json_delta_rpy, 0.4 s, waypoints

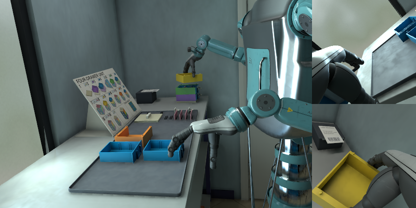R 288 -695 972, 19 9 -98, 32 -95 -2, 96, tips 16 -17 121, 21 110 121, 5 110 125. L 388 243 883, 42 0 -91, -91 0 -42, 96, tips 15 12 123, 21 -106 124, 4 -106 125. Base. Camera 445 857 1184, 4 -97 -23, -100 -2 -9

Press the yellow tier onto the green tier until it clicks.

{"right": {"position": {"x": -13.6, "y": -50.5, "z": -13.9}, "rotation": {"roll": -0.3, "pitch": 0.3, "yaw": -26.0}, "thumb": {"thumb_x": -1.9, "thumb_y": 32.1, "thumb_z": 3.0}, "index": {"index_x": -0.9, "index_y": -34.0, "index_z": 4.8}, "middle": {"middle_x": -0.4, "middle_y": -27.3, "middle_z": 1.6}}, "left": {"position": {"x": 0.3, "y": -0.1, "z": 0.3}}}
